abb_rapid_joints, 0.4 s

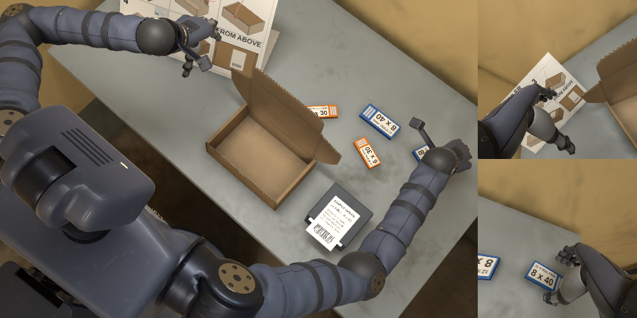R joints 42 34 -29 52 30 -51 34, 688 -436 56, 4 10 -99, 89 -46 0, 70, tips 15 4 125, 21 88 125, 4 89 125, -12 90 122, -27 91 108. L joints 61 45 -63 125 41 -93 67, 499 152 254, 0 0 -100, -100 0 0, 96, tips 15 12 123, 21 -106 124, 4 -106 125, -13 -107 122, -28 -104 102. Torso joints 780. Base. Camera 32 -281 1332, 27 19 -94, 58 -82 0
T_ROB_R: MoveAbsJ [42.4,33.8,-29.4,52.3,29.6,-51.1,34.0], vmax, fine, tool0;
T_ROB_R: g_MoveTo 70.1;
T_ROB_R: Set_thumb [15.1,3.5,124.6];
T_ROB_R: Set_index [21.0,88.2,125.2];
T_ROB_R: Set_middle [4.1,89.1,125.3];
T_ROB_R: Set_ring [-12.4,90.1,121.6];
T_ROB_R: Set_little [-27.3,91.3,108.3];
T_ROB_L: MoveAbsJ [60.7,45.4,-62.6,125.1,41.0,-92.8,67.0], vmax, fine, tool0;
T_ROB_L: g_MoveTo 96.0;
T_ROB_L: Set_thumb [15.1,12.0,123.1];
T_ROB_L: Set_index [21.1,-105.7,124.2];
T_ROB_L: Set_middle [4.0,-106.2,125.3];
T_ROB_L: Set_ring [-12.5,-106.9,121.5];
T_ROB_L: Set_little [-28.1,-104.4,102.2];
Set_torso [780.0];
Set_base [0.0,0.0,0.0];

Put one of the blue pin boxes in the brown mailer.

T_ROB_R: MoveAbsJ [42.7,30.3,-29.9,43.7,27.8,-44.1,33.1], vmax, fine, tool0;
T_ROB_R: g_MoveTo 56.1;
T_ROB_R: Set_thumb [15.1,10.8,124.6];
T_ROB_R: Set_index [21.0,82.6,125.2];
T_ROB_R: Set_middle [4.1,86.1,125.3];
T_ROB_R: Set_ring [-12.4,87.5,121.6];
T_ROB_R: Set_little [-27.6,89.7,108.8];
Set_base [0.2,0.0,0.0];
